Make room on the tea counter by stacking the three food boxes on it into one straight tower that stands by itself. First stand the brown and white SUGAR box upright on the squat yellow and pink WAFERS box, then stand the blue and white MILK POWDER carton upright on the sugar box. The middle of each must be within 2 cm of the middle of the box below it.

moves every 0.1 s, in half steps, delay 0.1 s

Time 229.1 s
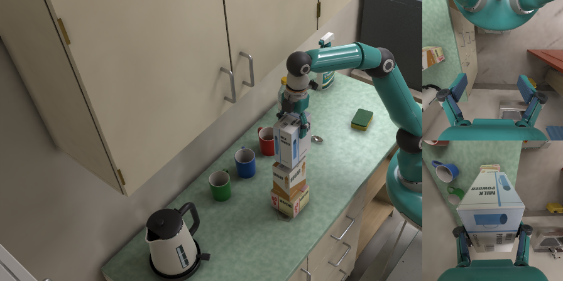C545 R529777524489599487575500434068e600744554 L628760468500600500575500434096e690738465

hold
hold
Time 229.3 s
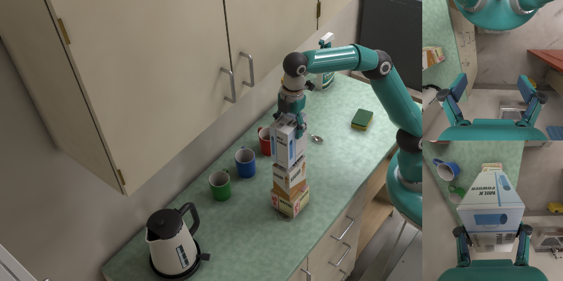C545 R527777524489599487575500434068e598744553 L628760468500600500575500434096e690738465

hold
R501496502
R501502502
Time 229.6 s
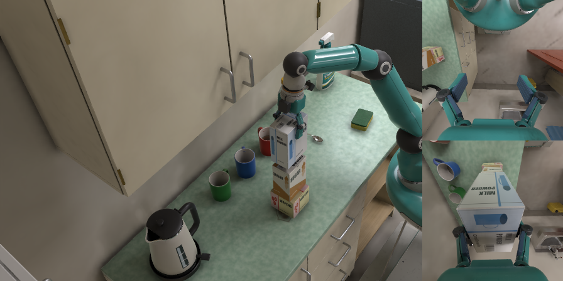C545 R527777524488598487575500434068e598744553 L628760468500600500575500434096e690738465

R503510500
R503516498
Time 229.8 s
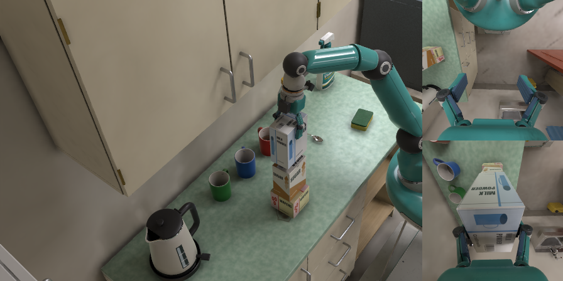C545 R527778524488599487575500434068e598744553 L628760468500600500575500434096e690738465

R502520499502500499500
R501516502
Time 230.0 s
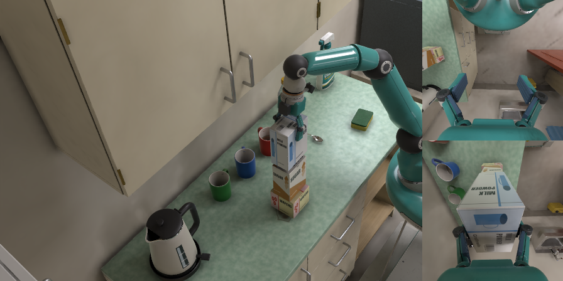C545 R527780524488598487575500434068e599744554 L628760468500600500575500434096e690738465

R501510502
R503506500
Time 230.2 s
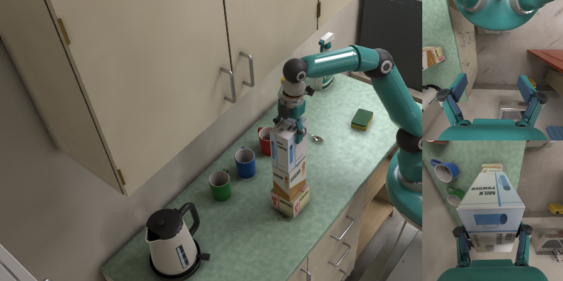C545 R527783524489599488575501434068e599744554 L628760468500600500575500434096e690738465

R503504500
R501504502500500500528
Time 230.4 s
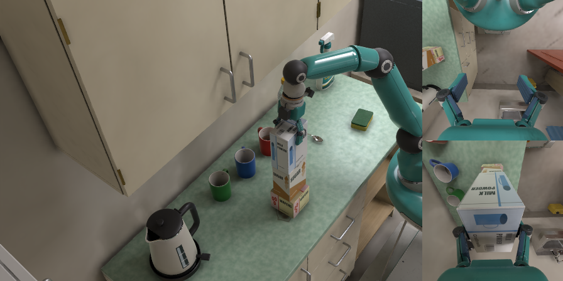C545 R527784524489599488575500434068e600744554 L628760468500600500575500434096e690738465

hold
hold
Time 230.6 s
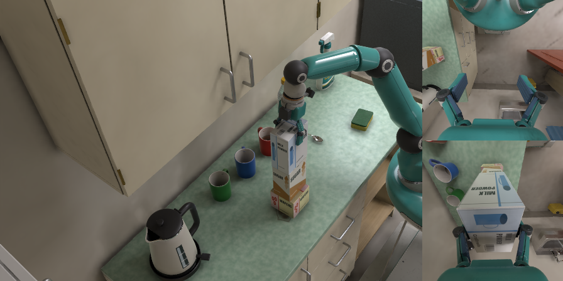C545 R528784524488599488575501434069e600744554 L628760468500600500575500434096e690738465

R500498500
hold
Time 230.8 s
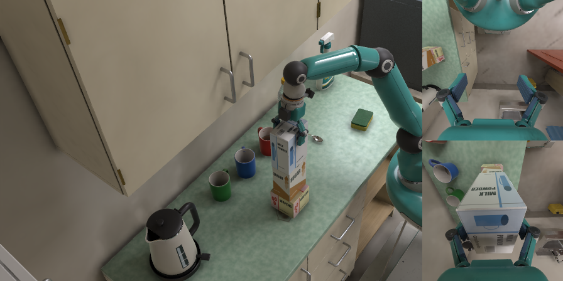C545 R527785524489599488575500434089e600744554 L628760468500600500575500434096e690738465

hold
hold
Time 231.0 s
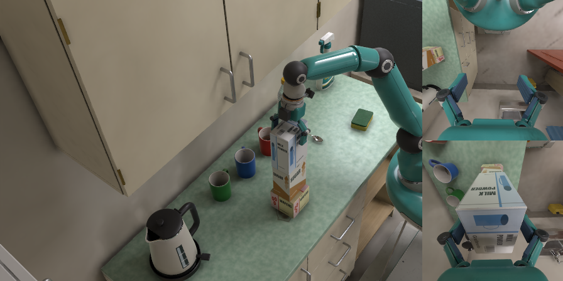C545 R527785524489599488575500434096e600744554 L628760468500600500575500434096e690738465

hold
R502484503
R505468506
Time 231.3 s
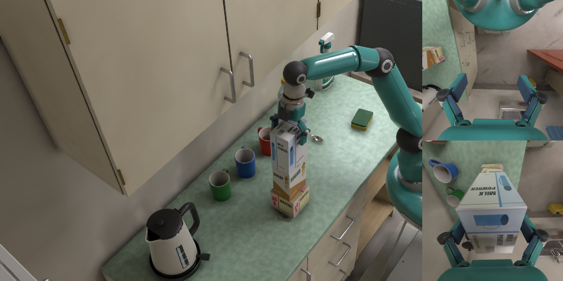C545 R527785524489599488575500434096e600744554 L628760468500600500575500434096e690738465

R510448507
R519434509
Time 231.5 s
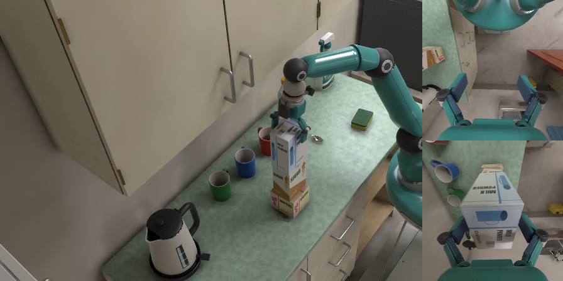C545 R528782524489599488575500434096e600744554 L628760468500600500575500434096e690738465

R536432501
R556440491
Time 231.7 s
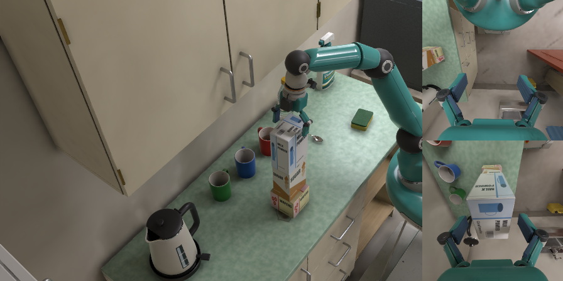C545 R530774525489599488575501434096e600744554 L628760468500600500575500434096e690738465

R573458481
R583476471
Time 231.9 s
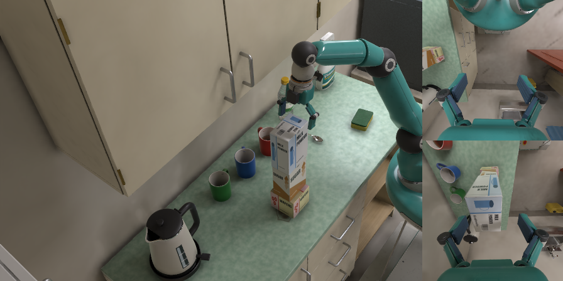C545 R536768524489599488575501434096e602743554 L628760468500600500575500434096e690738465

R584490468
R578498468
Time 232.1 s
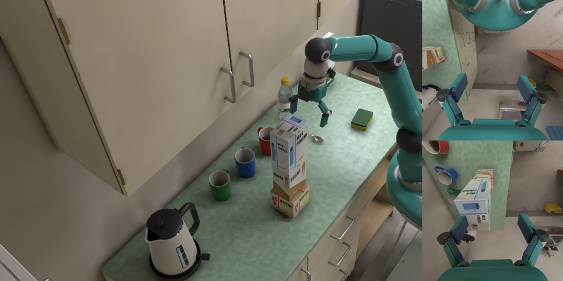C545 R545765521488599488575501434096e608741557 L628760468500600500575500434096e690738465

R566502471
R551504478
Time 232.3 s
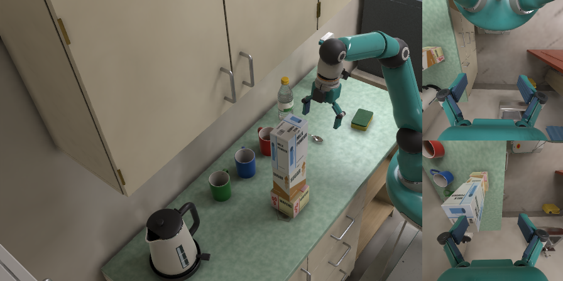C545 R554765518488599488575501434096e613740561 L628760468500600500575500434096e690738465

R535504484
R523502491
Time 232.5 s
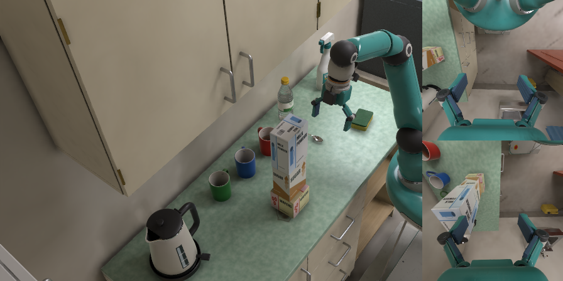C545 R559766515488599488575501434096e615740564 L628760468500600500575500434096e690738465

R511500495
hold
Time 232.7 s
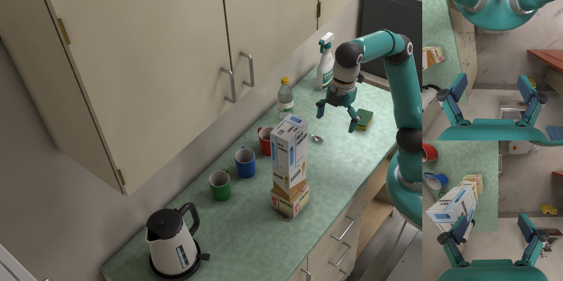C545 R562766514488599488575501434096e616740565 L628760468500600500575500434096e690738465

hold
hold
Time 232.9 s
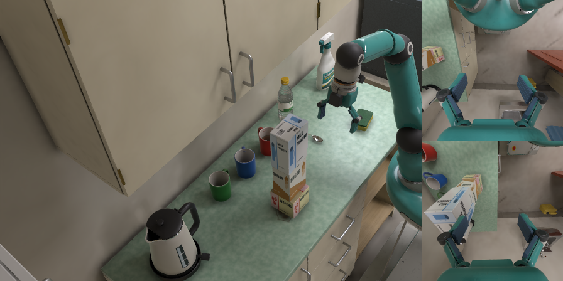C545 R562766514489599488575501434096e616740565 L628760468500600500575500434096e690738465

hold
hold
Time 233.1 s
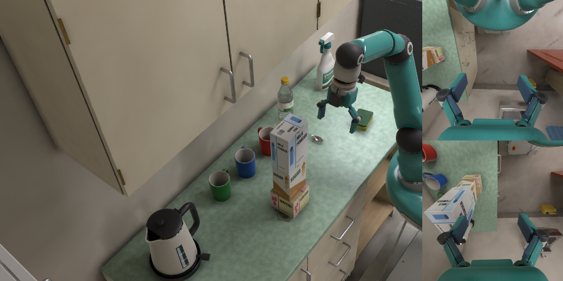C545 R562766514489599488575501434096e616740565 L628760468500600500575500434096e690738465

hold
hold
